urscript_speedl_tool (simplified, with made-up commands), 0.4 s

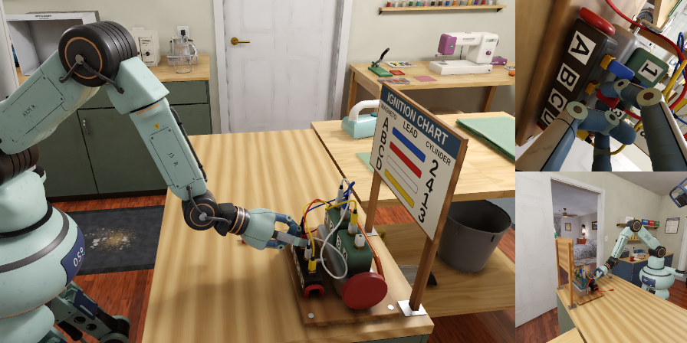R 95 571 671, 87 48 13, 48 -88 5, 19, tips 0 28 103, 13 1 144, -9 7 144. Base. Camera 1514, 0 50 87, 100 1 0

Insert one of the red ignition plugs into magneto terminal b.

speedl(in_tool([0.002, 0.021, -0.008, 0.00, -0.11, 0.07]), a=5)
rq_move(213)
set_thumb([0.000, 0.000, 0.000])
set_index([0.000, 0.000, 0.000])
set_middle([0.000, 0.000, 0.000])
set_base([0.000, 0.000, 0.000])
